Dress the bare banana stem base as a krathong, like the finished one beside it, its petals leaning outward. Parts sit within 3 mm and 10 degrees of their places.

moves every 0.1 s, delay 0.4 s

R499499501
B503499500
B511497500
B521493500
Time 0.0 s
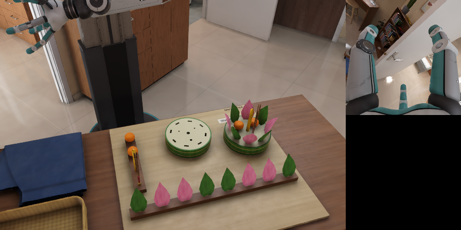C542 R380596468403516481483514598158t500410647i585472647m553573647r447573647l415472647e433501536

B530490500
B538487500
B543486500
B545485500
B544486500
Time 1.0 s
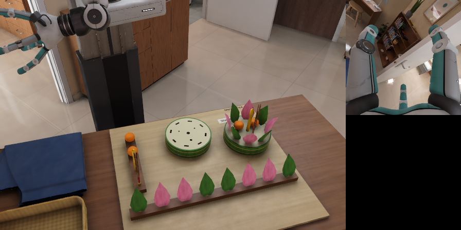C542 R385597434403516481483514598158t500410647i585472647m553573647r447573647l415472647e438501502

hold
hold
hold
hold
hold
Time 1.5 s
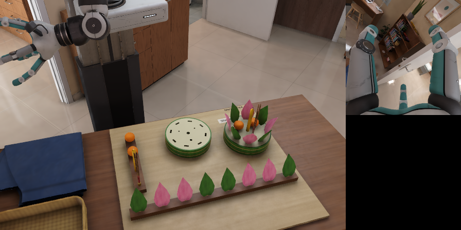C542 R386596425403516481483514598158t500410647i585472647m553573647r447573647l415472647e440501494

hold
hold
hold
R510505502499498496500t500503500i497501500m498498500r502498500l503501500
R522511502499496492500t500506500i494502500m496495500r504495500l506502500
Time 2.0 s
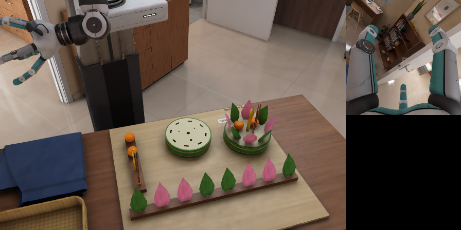C542 R387596425403516481483514598158t500410647i585472647m553573647r447573647l415472647e440501493

R532515503498495489500t500509500i491503500m495493500r505493500l509503500
R538519503498494486500t500510500i491503500m494492500r506492500l509503500
R542522503498493484500t500509500i490503500m494491500r506491500l510503500
R543522503497493484500t500507500i490503500m494491500r506491500l510503500
R543522502496493483500t500506500i490503500m494491500r506491500l510503500
R542522501497493483500t500505500i490504500m494491500r506491500l510504500
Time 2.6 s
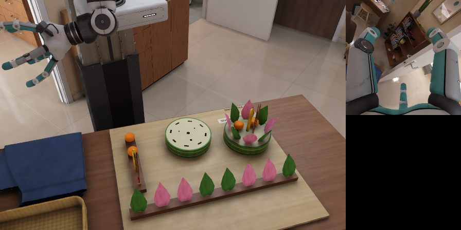C542 R400604425409531473478519596145t500419647i576475647m547566647r453566647l424475647e444500497

R542523501497493483500t500506500i490504500m494491500r506491500l510504500
R543523500497493483500t500507500i490504500m493491500r507491500l510504500
R543522500497493483500t500508500i489503500m493491500r507491500l511503500
R543522500497493482500t500509500i489503500m493491500r507491500l511503500
R542523499497493482500t500509500i489503500m493491500r507491500l511503500
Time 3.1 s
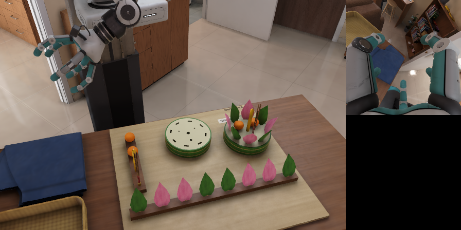C542 R425617426427554459474533591117t500430647i562480647m538552647r462552647l438480647e448498503

R542523499497493483500t500509500i489504500m493490500r507490500l511504500
R543523499498493483500t500508500i489504500m493490500r507490500l511504500
R543523499499493483500t500509500i489504500m494491500r506491500l511504500
R543522497499493483500t500510500i494502500m497495500r503495500l506502500
R543521497499493483500t500511500i496501500m498497500r502497500l504501500
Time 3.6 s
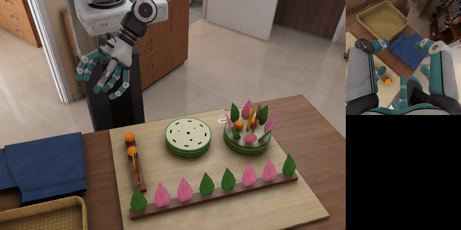C542 R450630425453571448475546585087t500443647i547485647m529540647r471539647l453485647e453499503

R542519497500493483500t500511500
R541518497501493484500t500506498i491503497m494492497r506492497l509503497
R536516497501494486500t500502500i499500500m499500500r501500500l501500500
R529512497501496489500t500502500m500501500r500501500
R516506498501498493500
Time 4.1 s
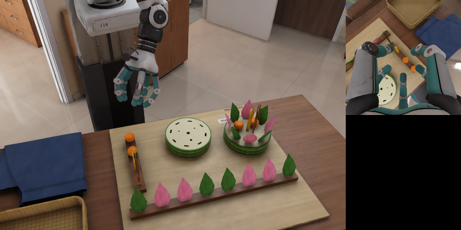C542 R476643424483580443480554582064t500457647i537488647m523531647r477531647l463488647e459502499

R505501499
R500498499500499499500i501500500l499500500
hold
R498499500
hold
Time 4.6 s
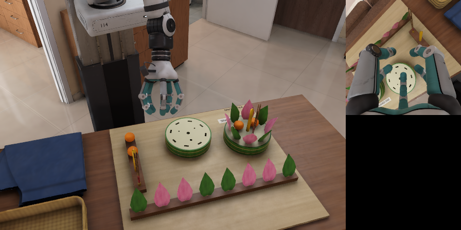C542 R490649423500583444484555582060t500462647i536488647m522531647r478530647l464488647e463506495

R498500501500501499500
R497501502500504498500
R495502503500507496500
R493504504500511494500
R491505505500514492500
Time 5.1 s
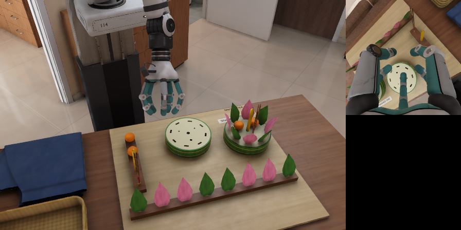C542 R490649423501583444484555582060t500462647i536488647m522531647r478531647l464488647e463505495

R491506505500516491500
R491506506500516491500
R490507506500516492500
R490507506500516492500
R491506505500516491500
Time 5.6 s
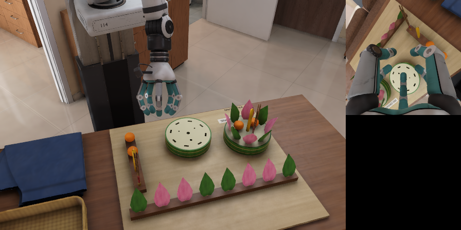C542 R487651425498583444509556583060t500462647i536488647m522531647r478531647l464488647e463506494

R491506505500516491500
R490506505500516492500
R490506506500516492500
R491507506500516491500
R491507505500516491500
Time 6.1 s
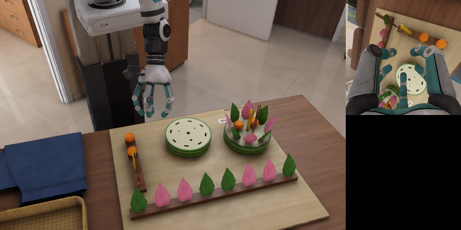C542 R483655427496584445539552576060t500462647i536488647m522531647r478531647l464488647e464508492

R491506505500516492500
R491506505499515492500
R491507505499516491500
R491507505500516491500
R491507505500516492500
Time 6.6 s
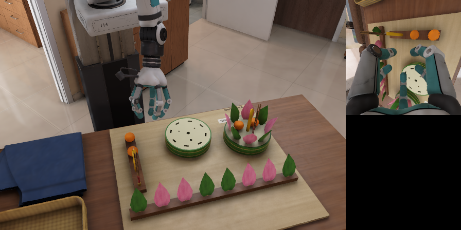C542 R478659430493585447568543559060t500462647i536488647m522531647r478531647l464488647e465509489

R491507504500516492500
R491506504500516491500
R491506504500516491500
R492507505500516492500
R492507504500516492500
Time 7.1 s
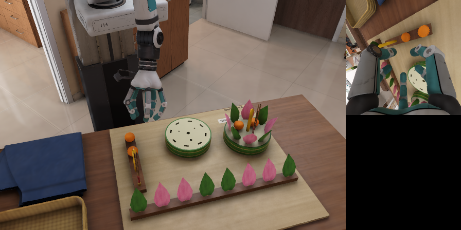C542 R473664433490586450590529532060t500462647i536488647m522531647r478531647l464488647e465511487

R492506503499516491500
R492506504499515491500
R492506504500515491500
R492506503500516492500
R492507503500516492500
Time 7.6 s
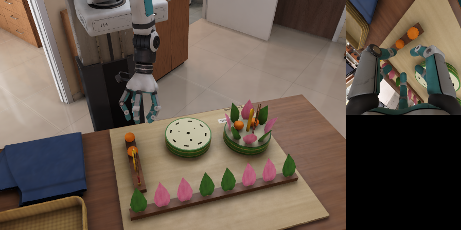C542 R469668435489587453599513502060t500462647i536488647m522531647r478531647l464488647e465513483

R492507503500516491500
R492506503500516491500
R493506503500516492500
R493506503500516492500
R493506503500516491500
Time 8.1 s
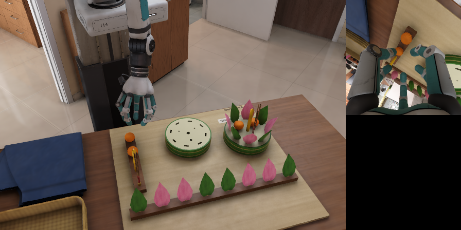C542 R466672436490589456596497472060t500462647i536488647m522531647r478531647l464488647e463516480

R493506503500516491500
R493506502501516492500
R493506502501516492500
R493505502500516492500
R493505502500516492500
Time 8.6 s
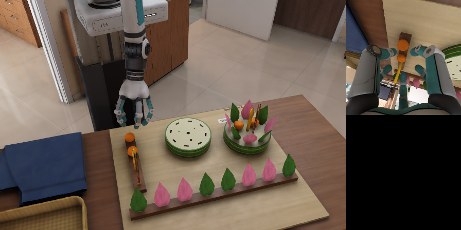C542 R462676438491591459581482444060t500462647i536488647m522531647r478531647l464488647e462518477

R494506502500515492500
R494505502500513493500
R495503502500510494500
R497501501500506497500
R498500501500503499500
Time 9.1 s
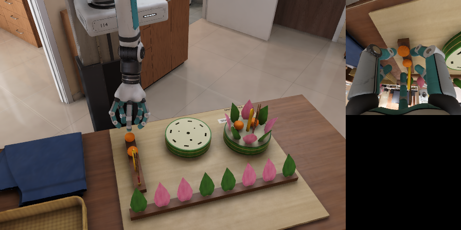C542 R460679439493592462560473424060t500462647i536488647m522531647r478531647l464488647e459520473

hold
R499500501
hold
hold
hold
